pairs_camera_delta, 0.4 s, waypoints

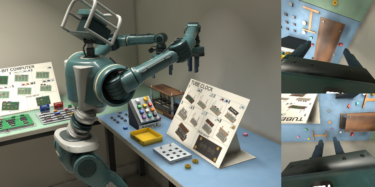R 271 -124 1850, 4 96 28, -62 -19 76, 32. L 125 -112 2090, 4 96 29, 86 -18 47, 108. Base. Camera 1512, -5 -96 -28

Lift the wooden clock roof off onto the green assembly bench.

R: position x=+9 y=+107 z=+45 rotation rx=+0.3 ry=+0.1 rz=-0.6 | L: position x=+6 y=+23 z=-2 rotation rx=-0.1 ry=+1.9 rz=+0.5 | base forward=+0 left=+0 turn_left=+0.0
